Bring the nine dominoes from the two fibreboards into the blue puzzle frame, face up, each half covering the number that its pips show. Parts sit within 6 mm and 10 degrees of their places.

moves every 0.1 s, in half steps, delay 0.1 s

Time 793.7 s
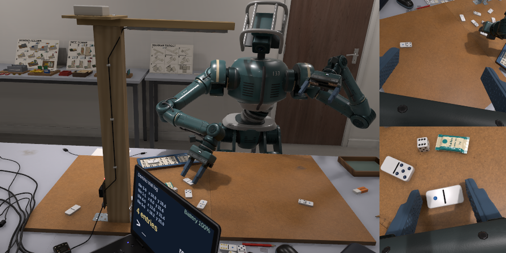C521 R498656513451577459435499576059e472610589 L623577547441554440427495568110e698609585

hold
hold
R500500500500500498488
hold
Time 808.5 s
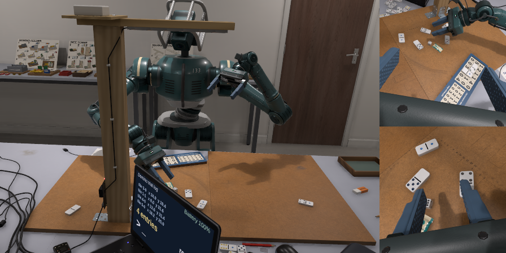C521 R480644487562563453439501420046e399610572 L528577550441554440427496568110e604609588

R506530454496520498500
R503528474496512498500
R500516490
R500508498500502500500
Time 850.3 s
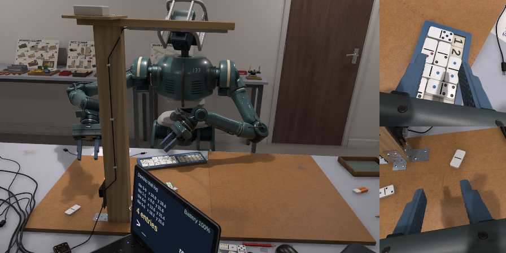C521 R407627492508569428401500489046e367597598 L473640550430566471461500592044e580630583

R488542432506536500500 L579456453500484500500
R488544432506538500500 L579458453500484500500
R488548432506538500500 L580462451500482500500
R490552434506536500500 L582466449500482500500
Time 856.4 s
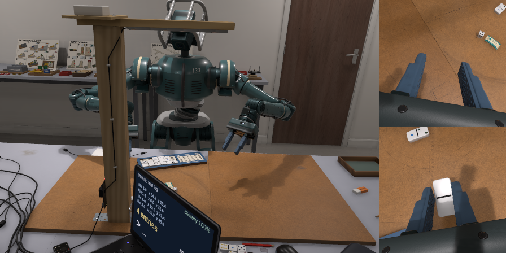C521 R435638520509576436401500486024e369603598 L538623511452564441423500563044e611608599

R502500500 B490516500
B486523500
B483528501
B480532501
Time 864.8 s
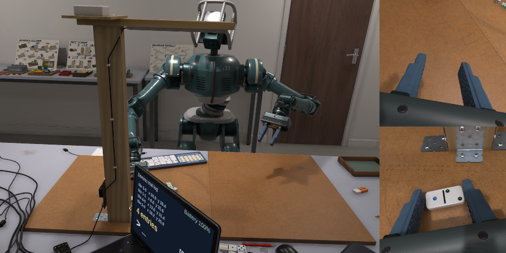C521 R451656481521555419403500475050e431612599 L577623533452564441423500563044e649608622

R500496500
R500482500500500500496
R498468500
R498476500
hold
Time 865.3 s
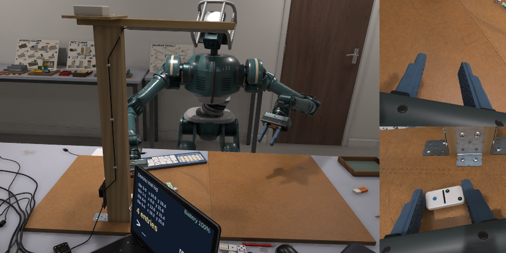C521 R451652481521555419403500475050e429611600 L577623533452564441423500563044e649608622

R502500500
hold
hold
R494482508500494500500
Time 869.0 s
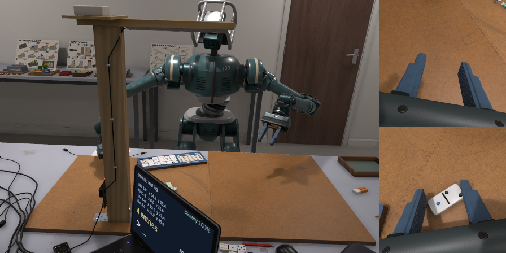C521 R429653520540562432414499449046e403606631 L577623533452564441423500563044e649608622

R498498500506538502500
R500498500508540502500
R498496498508540500500
R496498498506538500500
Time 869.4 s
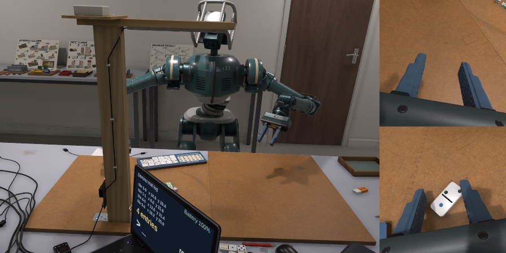C521 R429652520518566427403499475046e401602632 L577623533452564441423500563044e649608622

R496500498506540502500
R496498498506540500500
R496498498508540500500
R496498500508540500500e517512473
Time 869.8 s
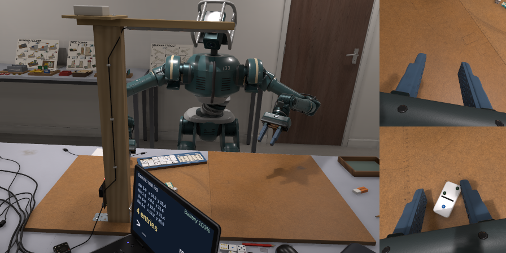C521 R428652519497569428400500504046e403605629 L577623533452564441423500563044e649608622

R498498500506538500500
R496498500506538498500
R498500500508538498500
R498502500508536498500
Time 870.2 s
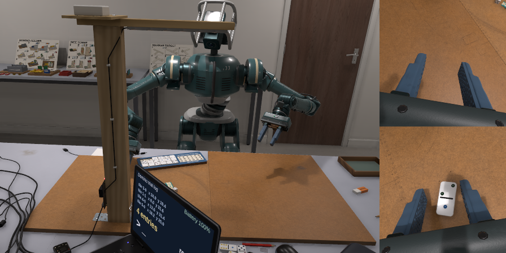C521 R427652520478573435405500532046e407608623 L577623533452564441423500563044e649608622

R498502500506534498500
R498502500504526498500
R500502500502516498500
hold
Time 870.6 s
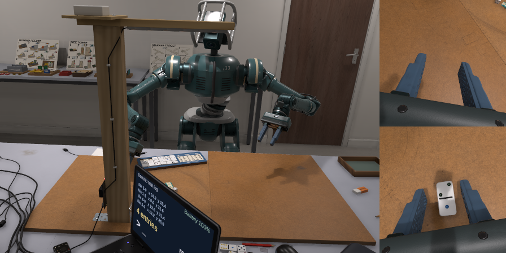C521 R427652520465576445416500554046e413611617 L577623533452564441423500563044e649608622

hold
hold
R498512500500500500493
R498522500500502500487
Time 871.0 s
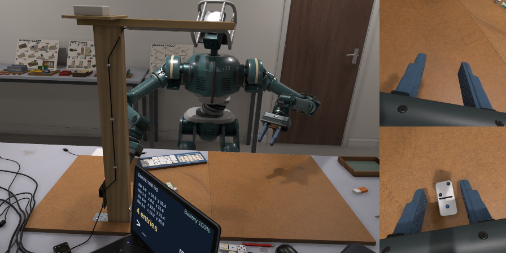C521 R427652520464576447417500556046e413611616 L577623533452564441423500563044e649608622

R500522500
R500512500
hold
hold
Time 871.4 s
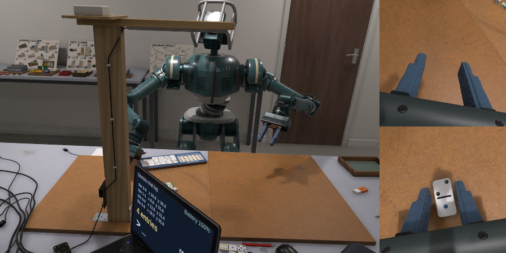C521 R427656520463576447418500557033e414613616 L577623533452564441423500563044e649608622

R500500500500500500488
hold
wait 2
R500498500
R500482500
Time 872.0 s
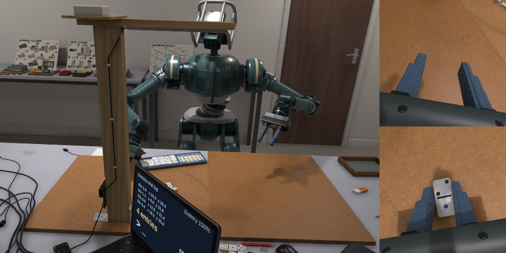C521 R427656520463576447418500557024e414613616 L577623533452564441423500563044e649608622

R500468500
R500476500
hold
hold
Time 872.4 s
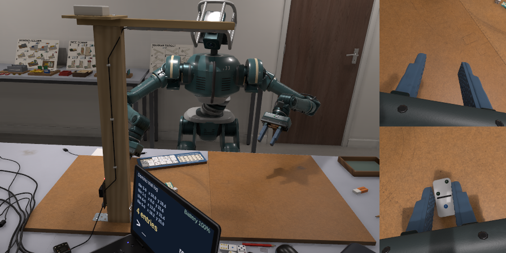C521 R427652520463576447418500557024e413611616 L577623533452564441423500563044e649608622

R502488502500492500500
R506478506500484500500
R510474512500474500500
R513478516500466500500
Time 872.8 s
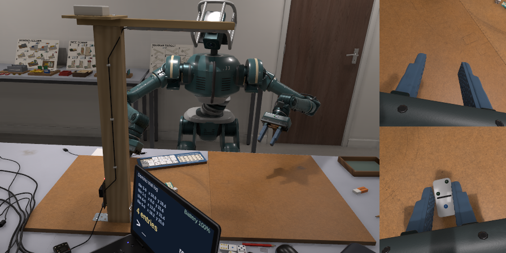C521 R428649521468576444414500550024e410609619 L577623533452564441423500563044e649608622

R515484518500462500500
R515486518500462500500
R515488516502462500500
R515492516502462500500
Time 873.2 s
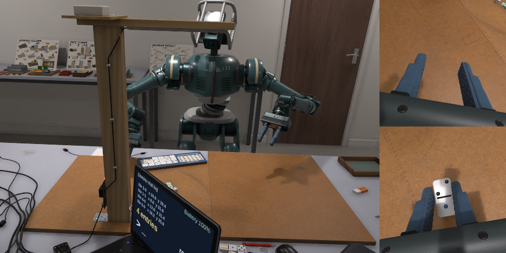C521 R430646524482576438404500528024e406606624 L577623533452564441423500563044e649608622

R515494518500464500500
R515492518500464498500
R515492518500462498500
R515494518500462500500
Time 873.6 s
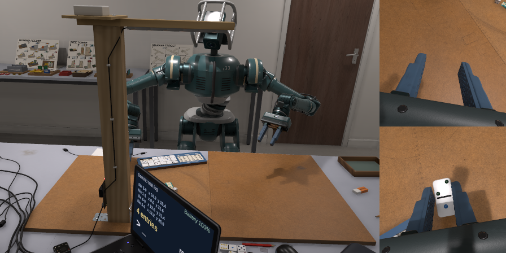C521 R434643528502577436400500497024e401600632 L577623533452564441423500563044e649608622

R515496518500462500500
R513496518500462500500
R513498518500462500500
R513498518500464500500
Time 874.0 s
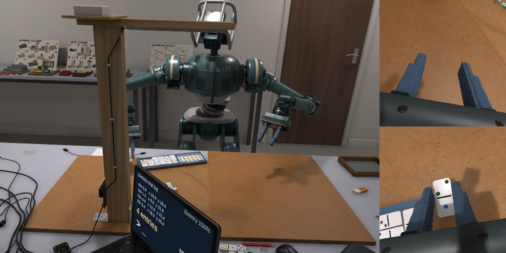C521 R437643531518577438404500472024e399598635 L577623533452564441423500563044e649608622

R515498518500462500500
R515498518500462500500
R513500518500462500500
R513500520502462500500
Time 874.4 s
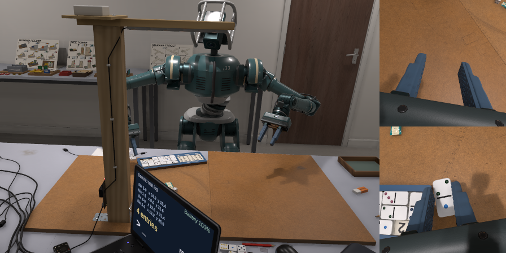C521 R440642535536576446417500444024e398596636 L577623533452564441423500563044e649608622

R515500520500462500500
R515500518500462500500
R513502518500462500500
R515500520500462500500
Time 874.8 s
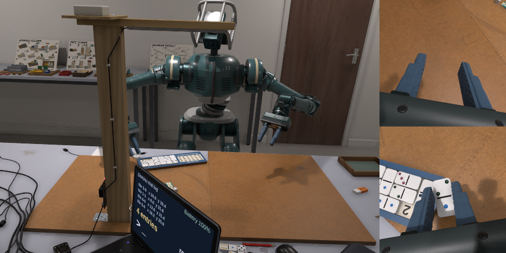C521 R443642539548577457433500426024e399597635 L577623533452564441423500563044e649608622

R515502520500462500500
R513504520500464500500
R513504520500462500500
R511504520500462500500
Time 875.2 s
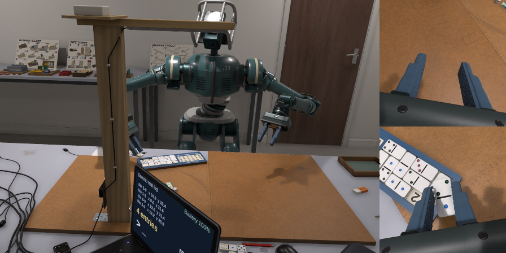C521 R446643543558576472456500410024e400599632 L577623533452564441423500563044e649608622

R513504518500462500500
R513506518500464500500
R513508520502464500500
R511510520500462502500
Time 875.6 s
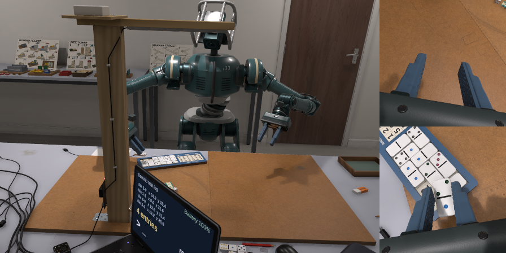C521 R449644547564576489483500401024e403602628 L577623533452564441423500563044e649608622

R511512520500462502500
R513514520500462500500
R511516518500464500500
R509518518502468500500
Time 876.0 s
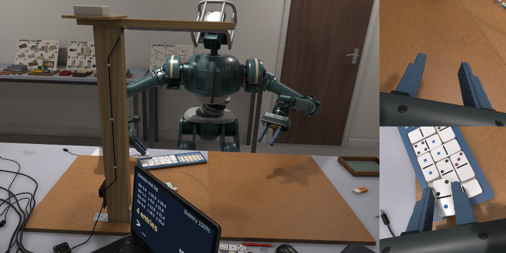C521 R451646551564577507511500401024e406604622 L577623533452564441423500563044e649608622

R506520512502478500500
R504520508500486500500
R502512504
hold
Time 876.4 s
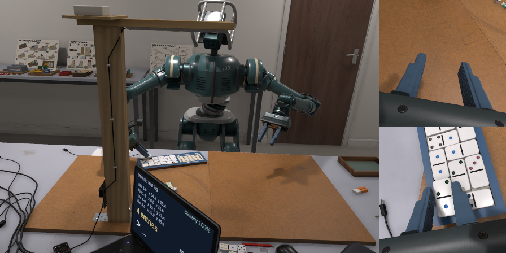C521 R453650554562576519529500404024e409606618 L577623533452564441423500563044e649608622

hold
R502504500
R502508498
R502510498500498500500
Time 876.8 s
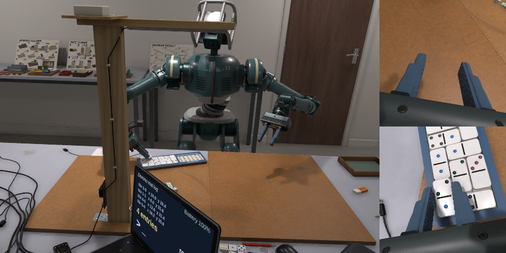C521 R453651554561577519530500404024e409606618 L577623533452564441423500563044e649608622

R502510500
R500508500
R498506500
hold
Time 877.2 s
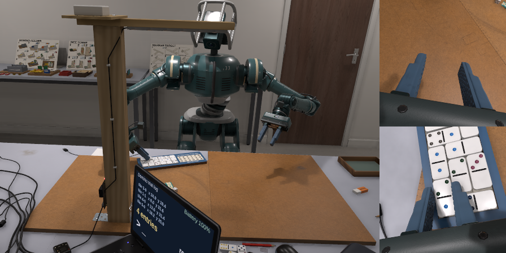C521 R453653554561576520530500405024e410607618 L577623533452564441423500563044e649608622

hold
hold
R500500500500500500514
R500500500500500500506
hold
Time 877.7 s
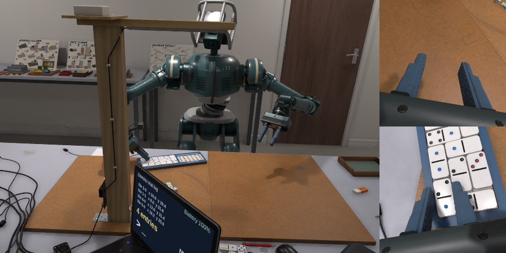C521 R453653554561577520530500405030e410607618 L577623533452564441423500563044e649608622

hold
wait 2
R500492500
R498480502500502500500
R482460505500506500500
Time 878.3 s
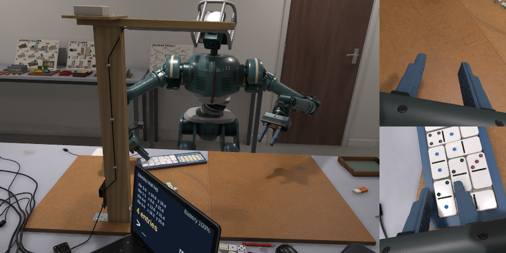C521 R453652554561577520530500405030e410607618 L577623533452564441423500563044e649608622

R462446507502510498516
R438440514502516496500
R421442521502520494526
R409446523502522492500e464458551
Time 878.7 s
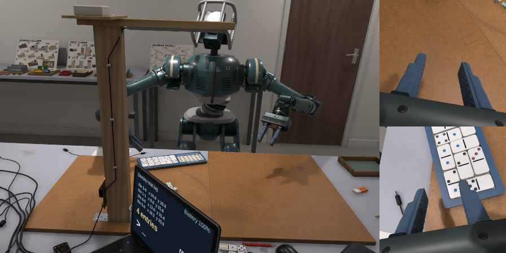C521 R443641556564575514521500402047e405602622 L577623533452564441423500563044e649608622

R405452523502524492500
R403460523500526494500
R399464525500526494500
R399468523500526492500
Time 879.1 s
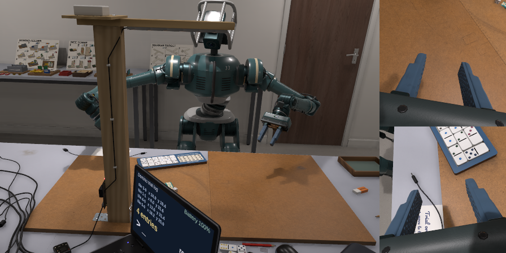C521 R422631562570572502503500400060e398594633 L577623533452564441423500563044e649608622

R399474523500526492500
R395480525500526494500
R395486525500526494500
R401498525500526494500
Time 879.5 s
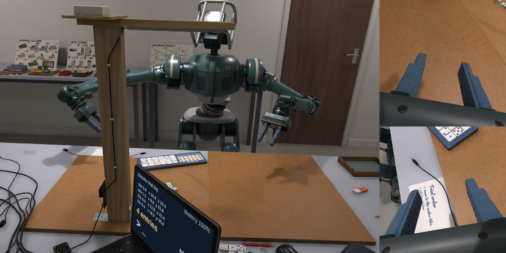C521 R400625568573568487483500401060e396589640 L577623533452564441423500563044e649608622

R411510521500522494500
R438520514500514496500
R470524507500508498500
R490518502
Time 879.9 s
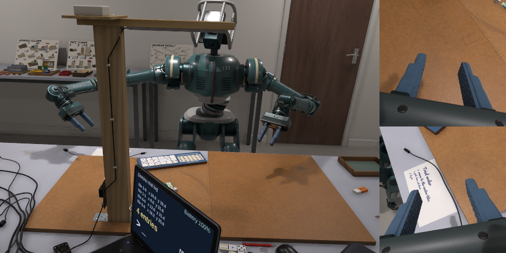C521 R384628572573564476469500405060e396590639 L577623533452564441423500563044e649608622

hold
hold
hold
hold
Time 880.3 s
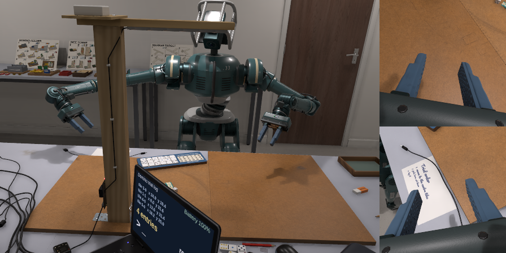C521 R383629572573564476469500405060e396590638 L577623533452564441423500563044e649608622

hold
hold
hold
hold
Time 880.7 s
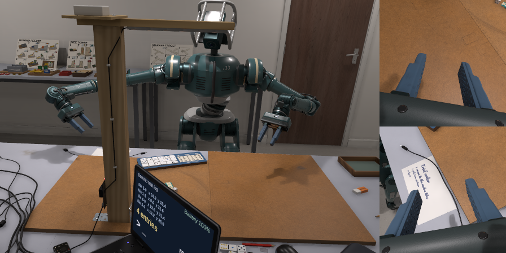C521 R383629572573564476469500405060e396590638 L577623533452564441423500563044e649608622

hold
hold
hold
hold
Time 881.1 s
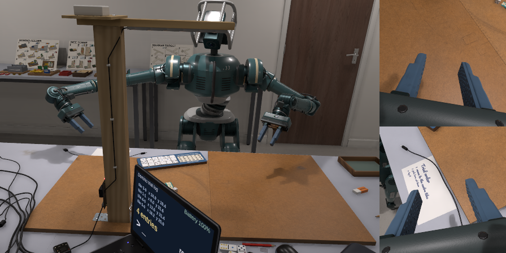C521 R383629572573564476469500405060e396590638 L577623533452564441423500563044e649608622

done
